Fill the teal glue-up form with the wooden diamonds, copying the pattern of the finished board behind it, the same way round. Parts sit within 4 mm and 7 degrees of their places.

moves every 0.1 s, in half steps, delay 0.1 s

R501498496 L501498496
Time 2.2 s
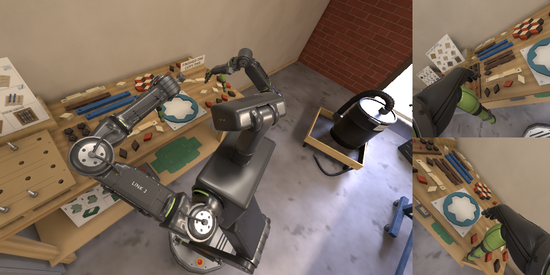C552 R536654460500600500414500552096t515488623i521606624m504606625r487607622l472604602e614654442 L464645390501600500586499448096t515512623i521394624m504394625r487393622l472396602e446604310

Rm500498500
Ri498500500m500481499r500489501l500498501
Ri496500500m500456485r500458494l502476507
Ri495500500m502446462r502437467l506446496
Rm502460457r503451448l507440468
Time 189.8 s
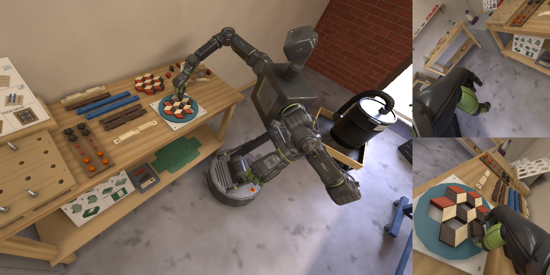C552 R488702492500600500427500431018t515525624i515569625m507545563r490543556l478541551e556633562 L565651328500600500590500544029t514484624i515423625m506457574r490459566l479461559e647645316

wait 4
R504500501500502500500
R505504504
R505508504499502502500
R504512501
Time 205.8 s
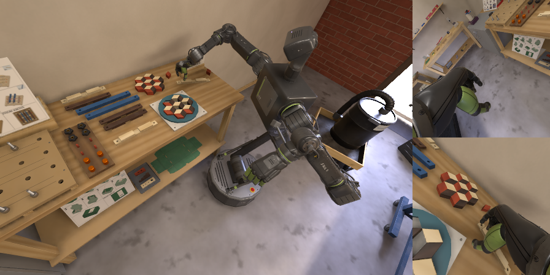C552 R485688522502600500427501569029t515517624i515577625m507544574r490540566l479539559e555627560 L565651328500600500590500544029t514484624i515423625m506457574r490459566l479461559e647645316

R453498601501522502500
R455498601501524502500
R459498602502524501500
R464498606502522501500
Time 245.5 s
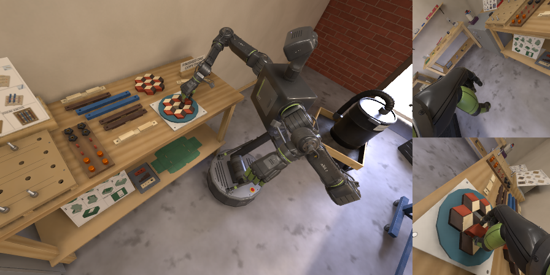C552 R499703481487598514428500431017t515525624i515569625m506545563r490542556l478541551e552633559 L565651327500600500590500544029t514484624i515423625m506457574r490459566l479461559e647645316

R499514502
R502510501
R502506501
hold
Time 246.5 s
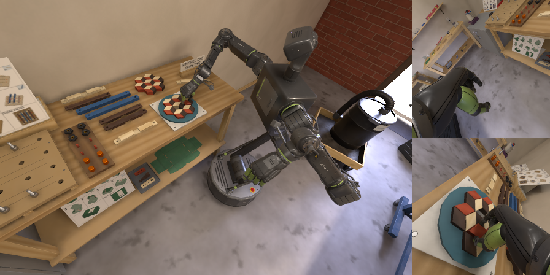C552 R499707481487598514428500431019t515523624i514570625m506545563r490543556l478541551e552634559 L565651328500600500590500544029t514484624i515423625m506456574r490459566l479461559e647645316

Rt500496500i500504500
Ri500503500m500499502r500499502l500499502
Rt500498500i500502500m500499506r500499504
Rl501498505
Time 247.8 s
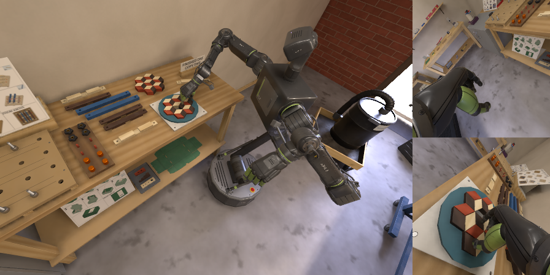C552 R499705481487598514427500431028t515517624i515577625m506543574r490541565l478539559e552634559 L565651327500600500590500544029t514484624i515423625m506457574r490459566l479461559e647645316

R510496528497514497500r500500501
R518498549497518497500
R527498571497522497500
R535500590497524497500e579514555
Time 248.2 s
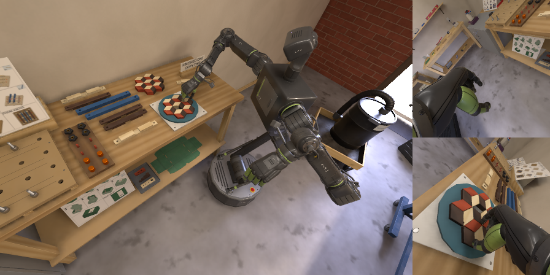C552 R501704489490599513420500439029t515517624i515577625m506543574r490540566l479539560e560636566 L565651327500600500590500544029t514484624i515423625m506457574r490459566l479461559e647645316

R539500600496524499500e593518553
R538498601496522499500
R539500600497522497500
R537498599497522497500
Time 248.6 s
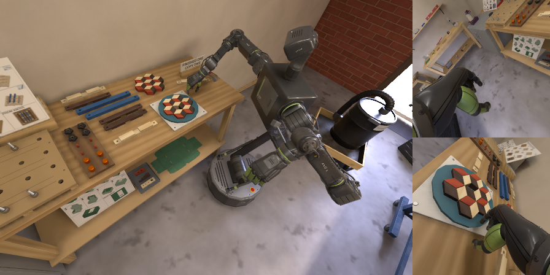C552 R509704510494599511411500454029t515517624i515577625m506543574r490540566l479539560e582641577 L565651328500600500590500544029t514484624i515423625m506457574r490459566l479461559e647645316

R537498599497522497500
R537500599496522499500
R537500599496524499500e603536504
R536500601496524499500e595534495
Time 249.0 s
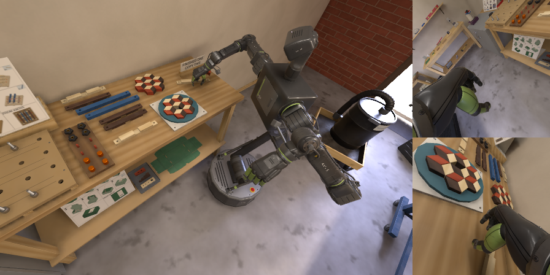C552 R517704532497600509405500470029t515517624i515577625m506543574r490540566l479539560e606649580 L566651328499600500590500544029t514484624i515423625m506457574r490459566l479461559e647645316

R535500598496522499500e586528491
R535500598496522499500e575518487
R537500599497522497500e569516485
R537498599496522499500e562514483
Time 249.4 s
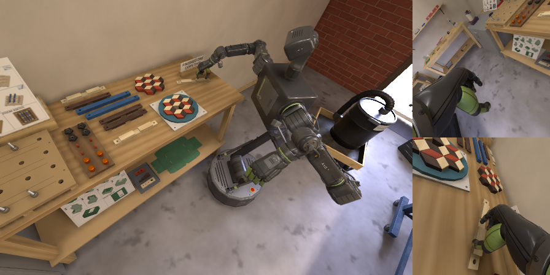C552 R525704553499600506401500487029t515517624i515577625m506543574r490540566l479539560e623653577 L566651328499600500590500544029t514484624i515423625m506456574r490459566l479461559e647645316

R535498598496524499500e555512483
R536500601496524499500e544508484
R532500593496522499500e538508486
R530500580496522499500
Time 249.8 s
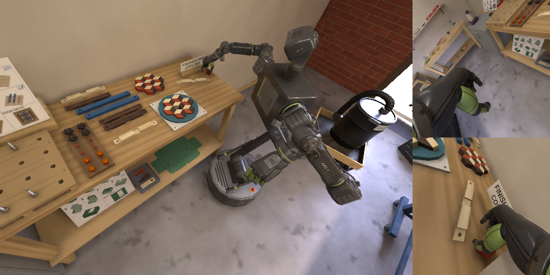C552 R532704572500600503400500502029t515517624i515577625m506543574r490540566l479539560e632655575 L566650328499600500590500544029t514484624i515423625m506456574r490459566l479461559e647645316

R521504561496522501500
R514510544498518501500
R507510525500512500500
hold
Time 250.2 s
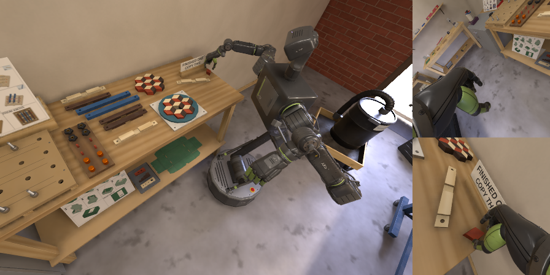C552 R537705586500600500401500517029t515517624i515577625m506543574r490540566l479539560e636656573 L566650328499600500590500544029t514484624i515423625m506457574r490459566l479461559e647645316

hold
R498500499
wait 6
R499498498
R497498497
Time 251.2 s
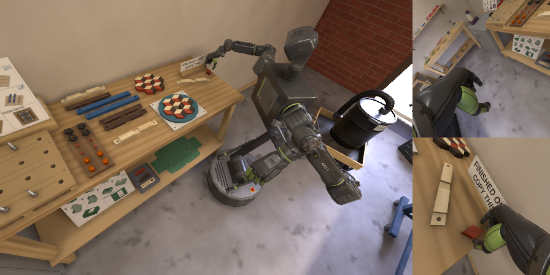C552 R537706588500600500402500519029t515517624i515577625m506543574r490540566l479539560e636656573 L566650328499600500590500544029t514484624i515423625m506456574r490459566l479461559e647645316

R497498497
hold
hold
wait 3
R496510499
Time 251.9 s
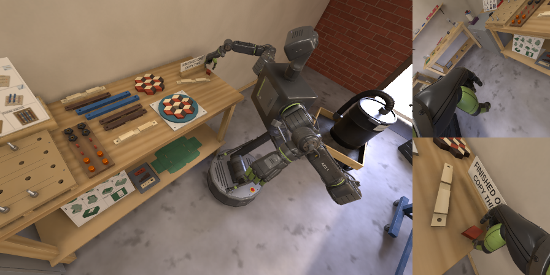C552 R537706587500600500402500519029t515517624i515577625m506543574r490540566l479539560e636656573 L566650328499600500590500544029t514484624i515423625m506457574r490459566l479461559e647645316

R496520499498500499500i500499500
R496524499t501505500i501495500m500500499r500500499l500500499
R498524499t500505500m499500500r500499500l500499500e496510499
R498518499t500502500i500498500r500499500l500499500
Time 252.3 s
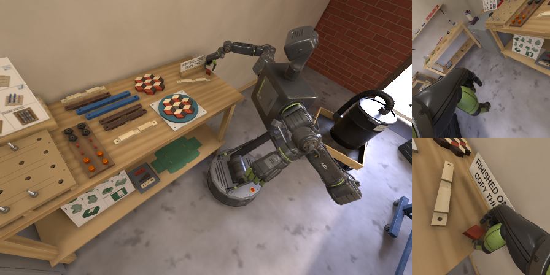C552 R537710587500600499402500519025t515519624i515574625m506543574r490540566l479539559e635657573 L566650328499600500590500544029t514484624i515423625m506457574r490459566l479461559e647645316

R498510499t500506499i500494499m500500499r500500499l500500499
Rt500504500i500495500m501500500r500501500l500501500
Rm500500501
Rt501500500i500499500
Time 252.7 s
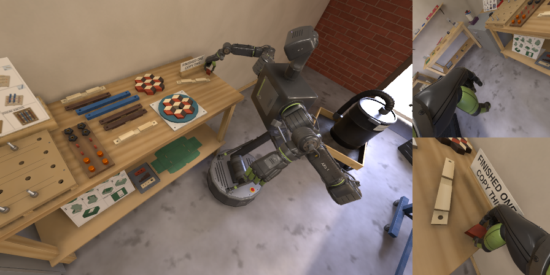C552 R537712587500600499402500519019t515523624i515570625m506543574r490540566l478539559e635657573 L566651328499600500590500544029t514484624i515423625m506457574r490459566l479461559e647645316

Rt501505499i501495499m500500499r500500499l501500499
R500496500t501510498i501490498m500500497r500500497l501500497
R500486500t500512497i501489497
R499472498t500513497i501488497m500500497r500500497l501500497
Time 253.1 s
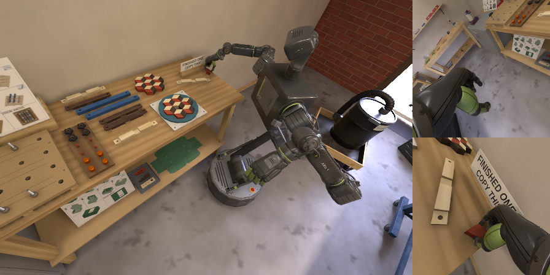C552 R537711588500600499402500519017t515524624i516569625m506543572r490540563l479539557e635657573 L566650328499600500590500544029t514484624i515423625m506457574r490459566l479461559e647645316

R495456490500496500500m500500497r500500497
R489446480500490500500m500500497l500500498e493494504
R481460461500484500500m500500497r500500497l500500498
R472482441500480500500
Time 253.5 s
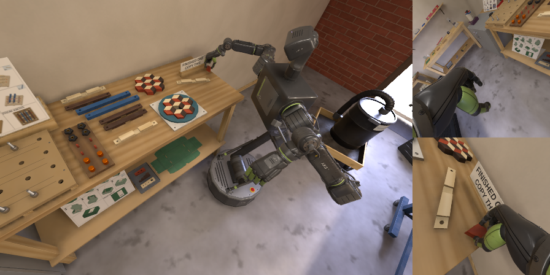C552 R536703585500600500401500515017t515525624i515569625m506543568r490540561l479539555e635656573 L566651328499600500590500544029t514484624i515423625m506457574r490459566l479461559e647645316

R462494419500480500500m500500497r500501497l500501498
R456498405500480500500e458496514
R454498398500480500500m500500497l500501498
R454496398500480500500t502512497m500501498r499501498
